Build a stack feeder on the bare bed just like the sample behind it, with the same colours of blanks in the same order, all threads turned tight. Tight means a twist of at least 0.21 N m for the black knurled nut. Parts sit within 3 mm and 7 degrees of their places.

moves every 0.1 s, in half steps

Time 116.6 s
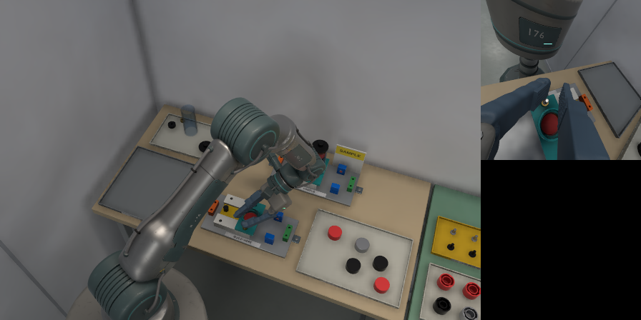C553 R488794420427562470450481584020e494679400

R465450558516470506500
R454460581520460505540
R445468596524454504540
R439476604528450503540
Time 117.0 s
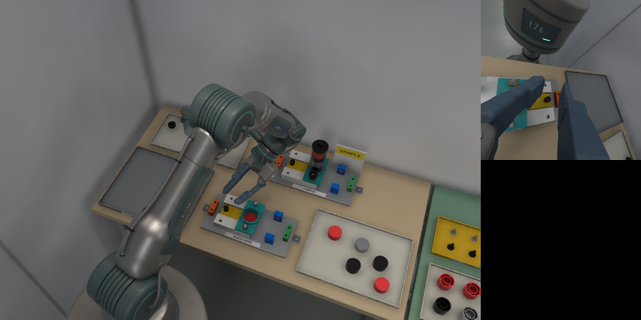C553 R479787437436565460429469563041e483677408

R439480606532448503531
R440484607535446502500
R442486609539444499500
R443490611540446494500
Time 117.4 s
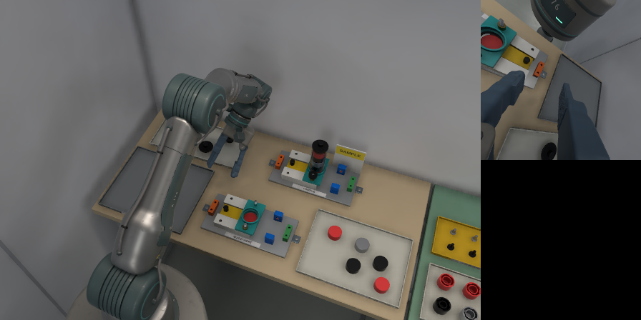C553 R469784457451574454413459528061e469678418

R443490611541446492500
R445492610543448489500
R445492612544450487500
R446494614546454485500
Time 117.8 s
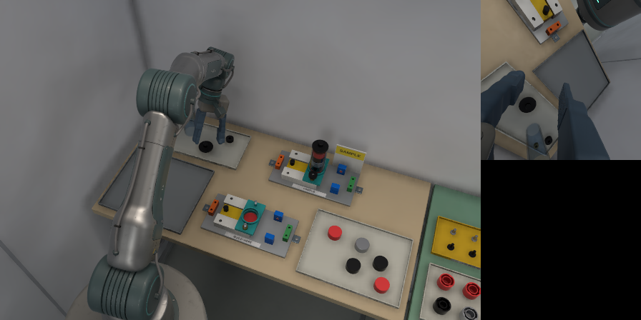C553 R458782480473589463408464482061e454678423

R444494617545458483500
R446496614543462483500
R447498612539466482500
R455504600535472485500
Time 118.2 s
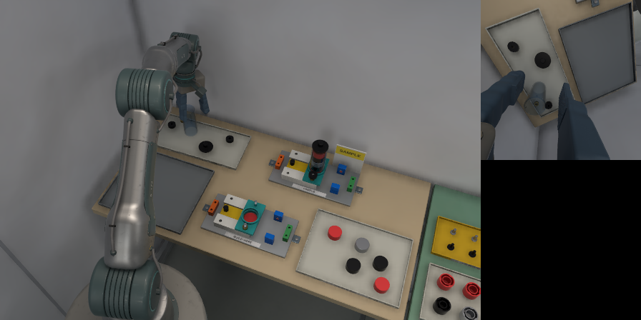C553 R445782506493599487416487447061e442680426

R463508583530478487500
R477514555520486491500
R487522530513492495500
R497520513
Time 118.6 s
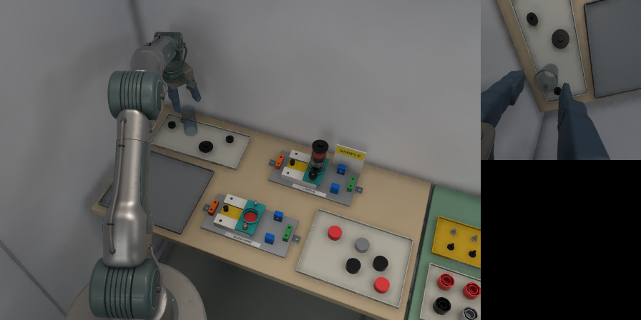C553 R440785517500600499422499438061e437683429

R500510502
hold
R501498496502500500500
hold
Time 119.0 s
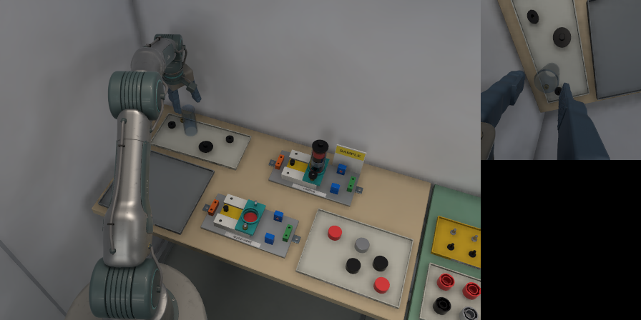C553 R440786517500600500422500438061e437684430

hold
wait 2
R503496495
R505496495
hold
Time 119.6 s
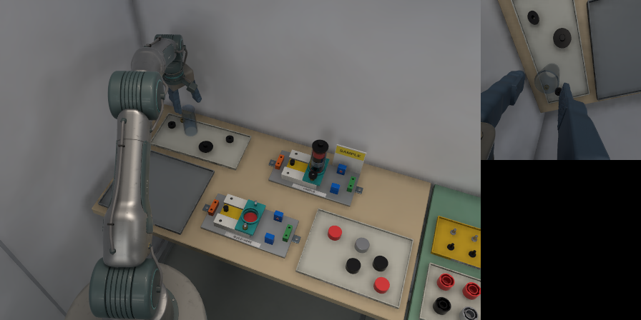C553 R440786517500600500422500438061e437683429

hold
hold
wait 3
R503512495
R503528495
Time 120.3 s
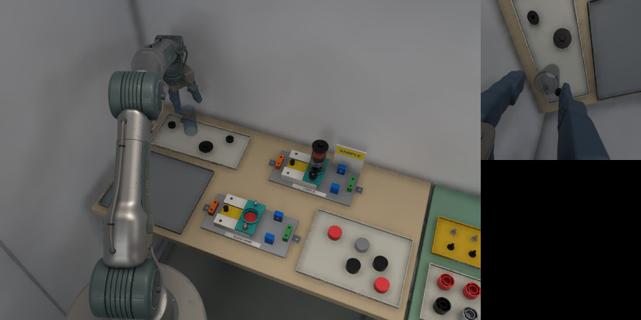C553 R440788517500600500422500438061e437684429

R503540495
R504538499
R504530499
R504522499
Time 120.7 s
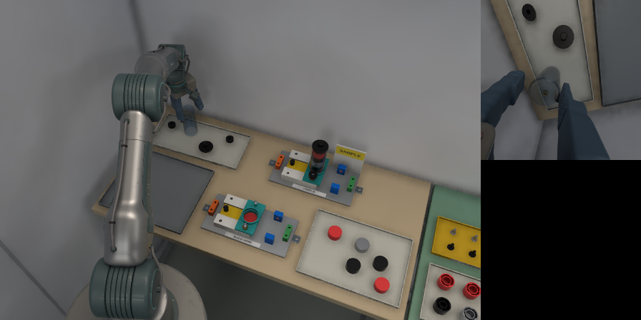C553 R441796517500600500422500438061e437687432

R501510498
R501502498500500500460
R501496498500500500460
R501496498500500500460
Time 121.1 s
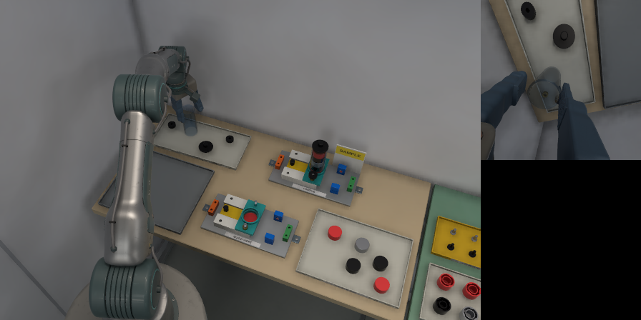C553 R441797517500600499422500438049e437689432

R501496496502500500460
R499496496502500500490
R499496496500500500490
R500494498500500500490
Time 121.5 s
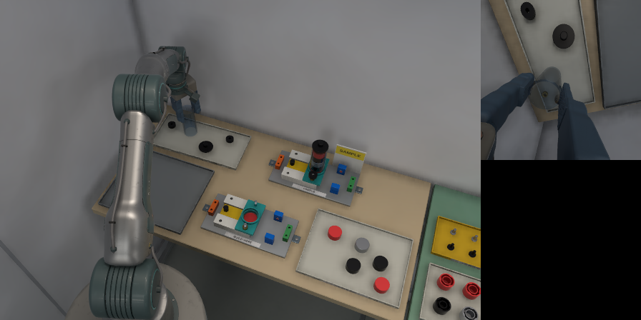C553 R441797517500600500422500438047e437688432

R501480494
R499464486
R493460465
R487468439
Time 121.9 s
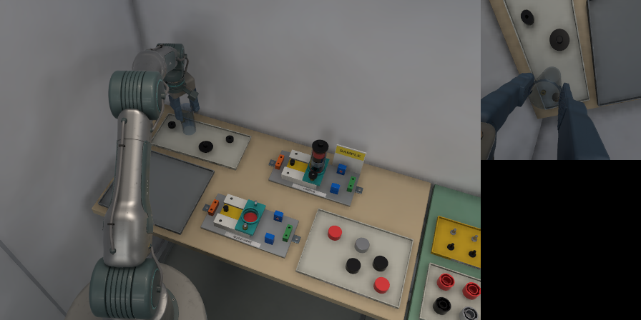C553 R441792514500600500422500438047e437683429

R480476410
R475480389
R471486375
R470490371
